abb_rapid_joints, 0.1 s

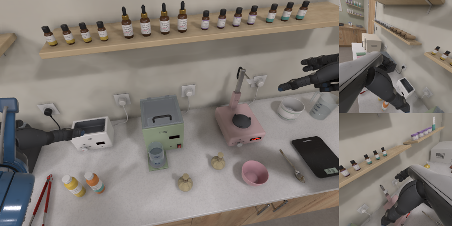R joints 30 49 -30 138 12 -93 121, 703 -266 520, 66 41 -63, 54 -84 2, 136, tips 21 -16 175, 34 148 177, 9 149 178, -15 56 96, -31 54 92. L joints -1 46 15 144 14 -94 107, 615 478 529, 75 -20 -64, -28 -96 -2, 136, tips 21 15 175, 30 -148 177, 6 -149 178, -18 -150 173, -40 -147 146. Torso joints 726. Camera 286 204 887, 67 -8 -74, -16 -99 -3
T_ROB_R: MoveAbsJ [30.4,48.8,-29.6,137.6,12.3,-93.2,120.5], vmax, fine, tool0;
T_ROB_R: g_MoveTo 136.3;
T_ROB_R: Set_thumb [21.3,-15.7,175.2];
T_ROB_R: Set_index [33.9,148.2,177.2];
T_ROB_R: Set_middle [8.7,149.1,178.0];
T_ROB_R: Set_ring [-15.2,56.4,96.2];
T_ROB_R: Set_little [-30.7,53.7,91.6];
T_ROB_L: MoveAbsJ [-0.9,46.0,14.5,143.6,14.4,-94.2,107.1], vmax, fine, tool0;
T_ROB_L: g_MoveTo 136.3;
T_ROB_L: Set_thumb [21.3,15.4,175.3];
T_ROB_L: Set_index [29.9,-148.4,177.0];
T_ROB_L: Set_middle [5.7,-149.0,177.9];
T_ROB_L: Set_ring [-17.8,-149.9,172.6];
T_ROB_L: Set_little [-39.9,-147.0,145.9];
Set_torso [725.5];

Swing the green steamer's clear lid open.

T_ROB_R: Set_thumb [21.2,-15.5,175.3];
T_ROB_R: Set_index [33.9,147.2,177.2];
T_ROB_R: Set_middle [8.8,149.1,178.0];
T_ROB_R: Set_ring [-14.2,57.4,94.2];
T_ROB_R: Set_little [-29.7,54.7,85.6];
